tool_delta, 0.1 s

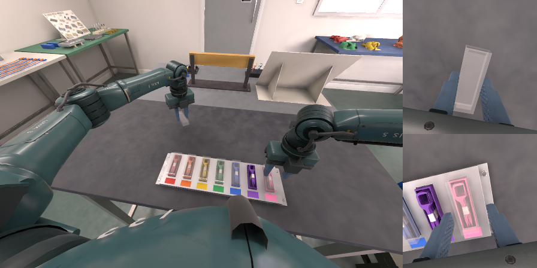R 233 408 225, 0 100 0, 99 0 -16, 46. L -89 422 519, -1 100 1, 89 0 45, 30. Base. Head 13 46. Camera 469, 0 72 70, 100 0 0

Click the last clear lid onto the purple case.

R489539476500500500514 L464511474500499505491 B500500500
